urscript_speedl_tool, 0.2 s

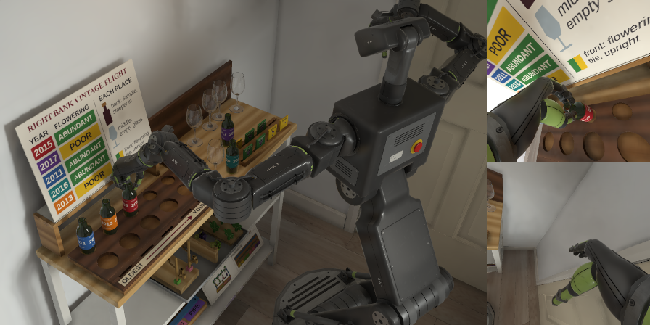R 499 924 1742, 0 100 0, -35 0 94, 96, tips 15 -12 123, 21 106 124, 4 106 125, -13 107 122, -28 104 102. L -293 1120 1201, -7 100 -2, 97 7 -22, 15, tips 15 -32 124, 24 -61 125, 6 -62 125, -10 -43 56, -22 -42 51. Base. Camera 1256, 3 65 76, 100 -4 0

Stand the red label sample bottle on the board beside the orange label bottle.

speedl(in_tool([0.000, 0.000, 0.000, 0.00, 0.00, 0.00]), a=5) # right
rq_move(0) # right
set_thumb([0.000, 0.000, 0.000]) # right
set_index([0.000, 0.000, 0.000]) # right
set_middle([0.000, 0.000, 0.000]) # right
set_ring([0.000, 0.000, 0.000]) # right
set_little([0.000, 0.000, 0.000]) # right
speedl(in_tool([0.000, 0.000, 0.000, 0.00, 0.00, 0.00]), a=5) # left
rq_move(251) # left
set_thumb([-0.013, 0.052, 0.015]) # left
set_index([0.006, -0.029, 0.007]) # left
set_middle([0.002, -0.027, 0.009]) # left
set_ring([0.000, 0.000, 0.000]) # left
set_little([0.000, 0.000, 0.000]) # left
set_base([0.000, 0.000, 0.00])
